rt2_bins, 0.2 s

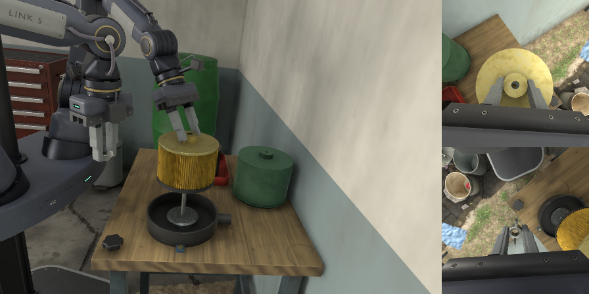R 363 -128 257, 0 0 -100, 30 96 0, 22. L 487 36 268, 47 -18 -87, -36 -93 0, 42. Base. Camera 691 -620 526, -17 91 -38, 97 23 12

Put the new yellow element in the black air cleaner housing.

0 128 128 128 128 128 128 255 128 128 113 128 128 128 182 128 128 128
